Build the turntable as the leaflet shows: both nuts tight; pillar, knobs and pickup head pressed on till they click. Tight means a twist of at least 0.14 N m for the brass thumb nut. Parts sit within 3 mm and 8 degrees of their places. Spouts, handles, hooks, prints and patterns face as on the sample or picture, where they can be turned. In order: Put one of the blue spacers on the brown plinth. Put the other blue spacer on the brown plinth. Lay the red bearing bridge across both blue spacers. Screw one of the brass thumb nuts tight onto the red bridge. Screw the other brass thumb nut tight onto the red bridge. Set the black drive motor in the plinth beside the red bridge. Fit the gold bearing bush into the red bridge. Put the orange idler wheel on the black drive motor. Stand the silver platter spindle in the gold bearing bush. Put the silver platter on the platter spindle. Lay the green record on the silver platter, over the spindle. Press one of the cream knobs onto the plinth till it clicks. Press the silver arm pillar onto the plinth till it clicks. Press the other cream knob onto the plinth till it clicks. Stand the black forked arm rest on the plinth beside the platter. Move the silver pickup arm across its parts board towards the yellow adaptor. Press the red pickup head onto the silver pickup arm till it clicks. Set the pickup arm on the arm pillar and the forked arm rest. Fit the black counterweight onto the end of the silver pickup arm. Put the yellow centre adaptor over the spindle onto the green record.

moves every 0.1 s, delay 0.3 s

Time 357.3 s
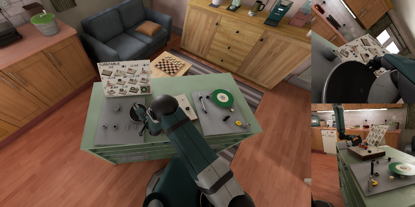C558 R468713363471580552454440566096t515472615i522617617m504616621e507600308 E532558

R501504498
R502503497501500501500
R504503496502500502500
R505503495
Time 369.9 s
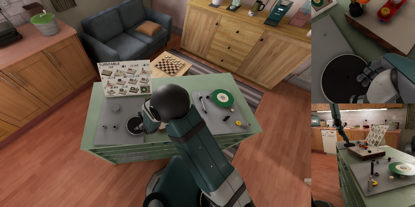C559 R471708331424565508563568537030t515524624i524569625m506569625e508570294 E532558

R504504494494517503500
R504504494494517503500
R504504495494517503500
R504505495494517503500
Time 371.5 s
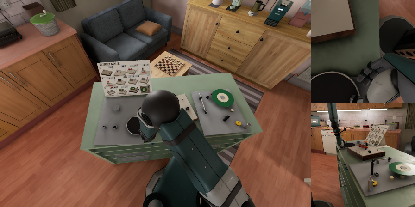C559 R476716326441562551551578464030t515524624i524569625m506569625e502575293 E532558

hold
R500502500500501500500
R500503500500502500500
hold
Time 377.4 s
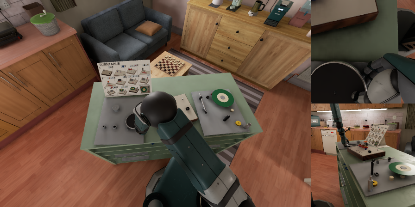C559 R466715338439557556546582467023t516533624i524572625m506570625e501578294 E532558

R500495501505500504500t500503500m499499500
R500496501504500503500t500503500
R500497500503500502500t500503500
R500499500t500503500
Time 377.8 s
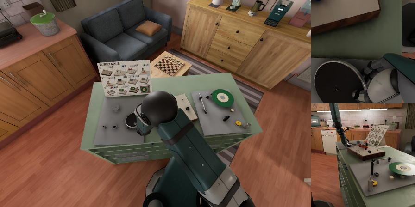C559 R465712339435547560540588474020t515536624i524573626m507571625e502577294 E532558

Rt500503500
Rt500503500
Rt500501500
Rt500505498i499495499m500496499
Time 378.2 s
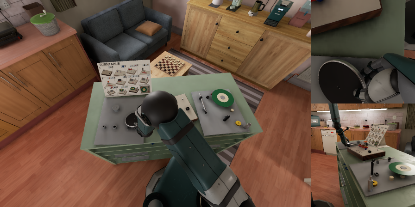C559 R465711339434543561537590477017t515540624i524573626m506570626e502577294 E532558

Rt501513494i499490498m500492497
Rt503521490i499486497m500488496
Ri499487497m500489496
Rt502517491i498494500m497493501
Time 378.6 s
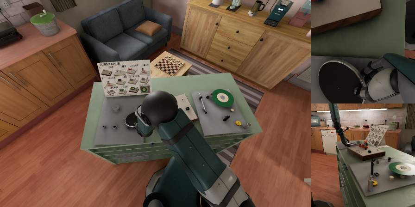C559 R465711339434543561537590476011t515544623i524572626m506569625e502577294 E532558

Rm497494501
Ri498494500
Rt502514493
Rt501513494i500490499
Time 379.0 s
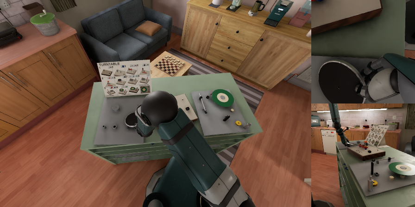C559 R465711339434544561537590476007t516548621i522572626m504567627e502577294 E532558

Rt501512494
Rt500511494
hold
hold
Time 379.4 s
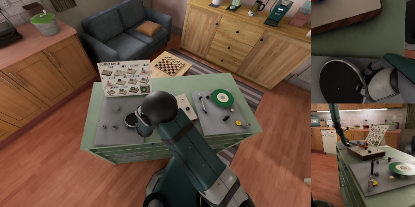C559 R465711339434544561537590476006t516549621i522573627m503568627e502577294 E532558

hold
Rt500499500i501488497m503492496
Rt501509496i500483495m503487494
Rt503519490i499480494m502483492
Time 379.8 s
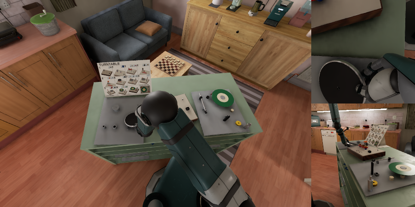C559 R465711339434544561537590476006t516548621i522572627m503567627e502577294 E532558

Rt502517492i499489497m500490496
Rt501516493i499491498m499491497
Rt501516493
hold
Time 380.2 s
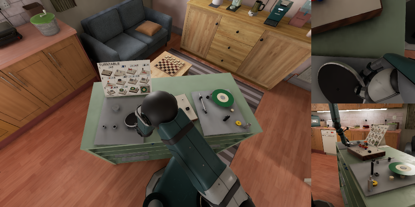C559 R465711339434544561537590476006t517544622i524567626m507564625e502577294 E532558

hold
R494499500501499501500t503521489i498486496m500488495
R488499500501498501500t503525487i498484495m500486494
R485499501501498501500t504528483i498482494m500484492
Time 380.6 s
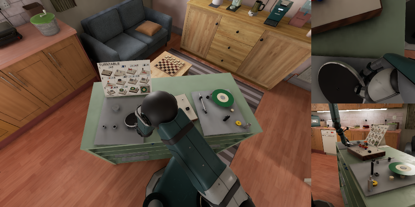C559 R465711339434544561537590476006t517545622i524568626m506565626e502577294 E532558

R485498501501498501500t503525486i498484495m499486494
R485498501501497501500t503528484i497482495m499484493
R485498500501497501500t504531481i497480494m499482492
R485498500501498501500t504530481m499483492
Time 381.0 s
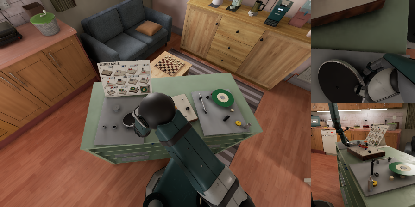C559 R459711339432542560537591478006t518546622i525568626m507564626e500578293 E532558

R485499500501498501500t502524486i498484495m499487494
R485499501502498501500t502525486
R485498500502497501500t503528483i497481494m500485493
R485497500t504531480i497479493m500483492
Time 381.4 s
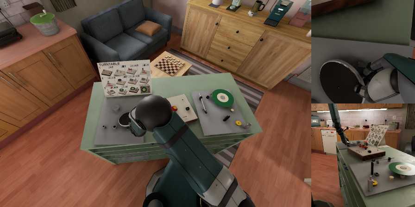C559 R453710340429540558536591481005t518546622i524568626m506564626e497580291 E532558

R485498500501498502500t504533479i498478493m499482492
R485498501502498502500i498478493
R486498503
R488498505501499501500
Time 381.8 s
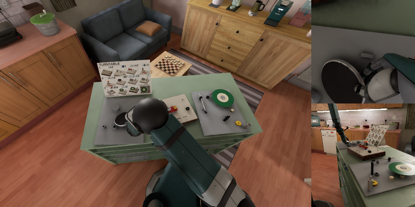C559 R446710340427538556536592483005t518546622i524568626m506564626e495581290 E532558

R492499507
R496499505t504533478m501484493
hold
hold
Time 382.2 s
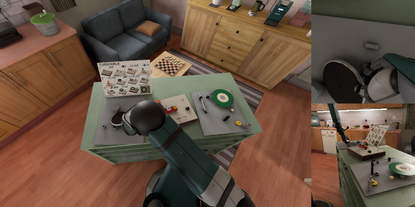C559 R441709342426537556535593485005t518546622i524568626m505563625e494582290 E532558

hold
hold
R501499501
hold
hold
